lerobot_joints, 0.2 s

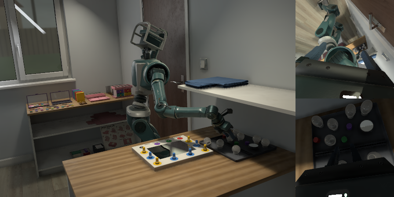R joints -13 53 37 70 -99 73 -60, 378 -641 70, 60 19 -78, 31 -95 1, 33. L joints 153 -6 76 126 20 104 126, 101 362 418, 14 -57 -81, 84 -37 40, 110. Torso joints 383. Base. Camera -273 -1961 618, 14 97 -21, 99 -15 -6
{"right_j1.pos": -12.6, "right_j2.pos": 52.7, "right_j3.pos": 37.5, "right_j4.pos": 70.2, "right_j5.pos": -98.6, "right_j6.pos": 73.2, "right_j7.pos": -60.3, "right_grip.pos": 30, "left_j1.pos": 152.8, "left_j2.pos": -5.8, "left_j3.pos": 76.2, "left_j4.pos": 125.7, "left_j5.pos": 19.8, "left_j6.pos": 104.1, "left_j7.pos": 125.5, "left_grip.pos": 100, "t1.pos": 383.5, "forward.pos": 0.0, "left.pos": 0.0, "turn_left.pos": 0.0}

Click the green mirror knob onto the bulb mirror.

{"right_j1.pos": -10.1, "right_j2.pos": 51.3, "right_j3.pos": 34.1, "right_j4.pos": 68.7, "right_j5.pos": -99.6, "right_j6.pos": 69.9, "right_j7.pos": -60.2, "right_grip.pos": 30, "left_j1.pos": 152.8, "left_j2.pos": -5.8, "left_j3.pos": 76.1, "left_j4.pos": 125.7, "left_j5.pos": 19.8, "left_j6.pos": 104.1, "left_j7.pos": 125.5, "left_grip.pos": 100, "t1.pos": 383.5, "forward.pos": 0.0, "left.pos": 0.0, "turn_left.pos": 0.0}
